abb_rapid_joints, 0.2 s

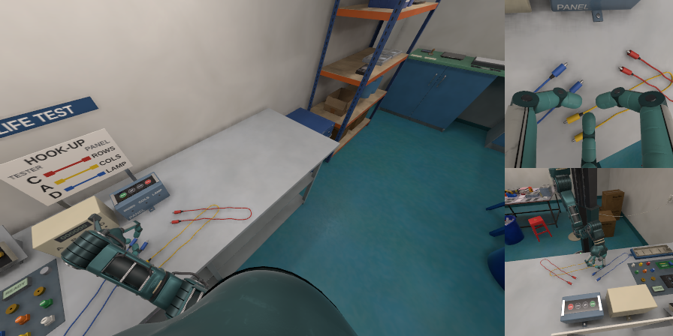R joints -78 27 106 -3 -93 144, 243 459 87, 43 0 -90, 23 -97 11, 22, tips 0 -19 137, 17 10 136, -17 10 136. Torso joints 606. Base. Camera 108 15 700, 66 12 -74, 18 -98 0
MoveAbsJ [-78.5,26.6,106.3,-3.1,-92.7,143.8], vmax, fine, tool0;
g_MoveTo 22.3;
Set_thumb [0.0,-19.4,136.6];
Set_index [16.8,9.7,136.2];
Set_middle [-16.8,9.7,136.2];
Set_torso [606.5];
Set_base [0.0,0.0,0.0];

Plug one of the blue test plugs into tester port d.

MoveAbsJ [-78.5,27.3,107.0,-3.1,-94.2,143.7], vmax, fine, tool0;
g_MoveTo 22.4;
Set_thumb [0.0,-19.8,136.4];
Set_index [16.3,9.3,136.2];
Set_middle [-16.4,9.3,136.2];
Set_torso [586.4];
Set_base [-0.1,0.0,0.0];
